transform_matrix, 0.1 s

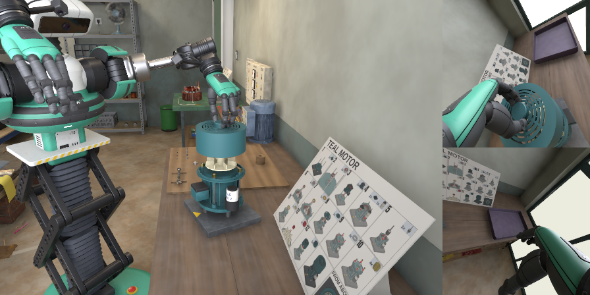R 461 -212 424, 0 0 -100, 100 0 0, 96, tips 15 -12 123, 21 106 124, 4 106 125, -13 107 122, -28 104 102. L 544 198 310, 1 0 -100, -96 27 -1, 32, tips 15 -22 124, 24 -68 126, 6 -68 125, -10 -42 56, -22 -42 51. Base. Camera 1042 -465 539, -56 75 -35, 80 60 0
right matrix: 0.001 1.000 -0.002 0.461 1.000 -0.001 0.000 -0.212 0.000 -0.002 -1.000 0.424; gripper: 0.096; thumb: 0.015 -0.012 0.123; index: 0.021 0.106 0.124; middle: 0.004 0.106 0.125; ring: -0.013 0.107 0.122; little: -0.028 0.104 0.102
left matrix: -0.274 -0.962 0.011 0.544 -0.962 0.274 -0.003 0.198 0.000 -0.011 -1.000 0.310; gripper: 0.032; thumb: 0.015 -0.022 0.124; index: 0.024 -0.068 0.126; middle: 0.006 -0.068 0.125; ring: -0.010 -0.042 0.056; little: -0.022 -0.042 0.051
base: 0.000 0.000 0.000

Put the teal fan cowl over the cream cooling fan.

left matrix: -0.273 -0.962 0.011 0.544 -0.962 0.273 -0.003 0.199 0.000 -0.012 -1.000 0.306; gripper: 0.017; thumb: 0.017 -0.048 0.116; index: 0.022 -0.054 0.122; middle: 0.005 -0.056 0.121; ring: -0.011 -0.042 0.057; little: -0.021 -0.041 0.052
